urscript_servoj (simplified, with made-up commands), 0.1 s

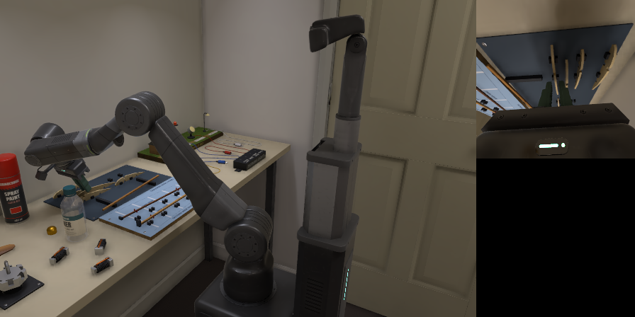R joints -16 49 56 -23 85 111, 679 22 49, -4 -42 -91, 100 -3 -3, 13. Torso joints 327. Base. Camera -333 798 617, 44 -82 -37, -88 -48 1
servoj([-0.2763, 0.8530, 0.9729, -0.4054, 1.4857, 1.9374])
rq_move(225)
set_torso([0.327])
set_base([0.000, 0.000, 0.0000])

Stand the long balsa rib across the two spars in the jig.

servoj([-0.2715, 0.8553, 0.9852, -0.4055, 1.4696, 1.9386])
set_base([0.000, 0.000, -0.0001])
